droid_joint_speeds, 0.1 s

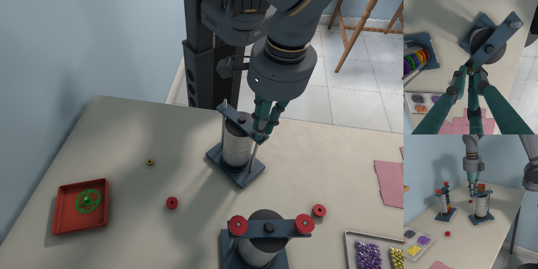R joints 40 -11 15 111 -17 63 -139, 454 -260 217, 0 0 -100, -100 -4 0, 16. Torso joints 797. Base. Camera 668 -539 657, -50 30 -81, 54 84 -2

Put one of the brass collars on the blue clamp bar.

[0.00, 0.00, 0.04, 0.08, 0.05, -0.15, 0.05, 0.93, 0.000, 0.000, 0.000, 0.00]
